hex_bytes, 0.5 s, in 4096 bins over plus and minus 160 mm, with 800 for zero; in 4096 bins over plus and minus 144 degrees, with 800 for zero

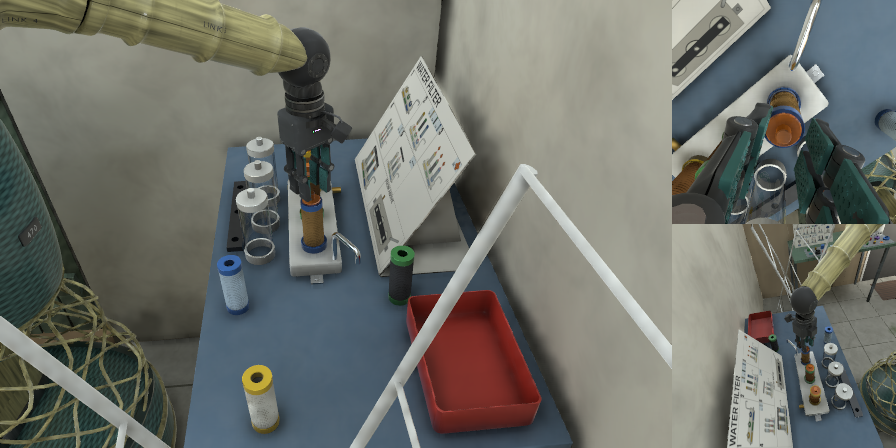R -60 538 786, 0 100 1, -78 0 -63, 32. Camera 721, -2 63 78, 100 3 0

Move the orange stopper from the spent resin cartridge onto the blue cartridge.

7FA7FF8C2800800800B66
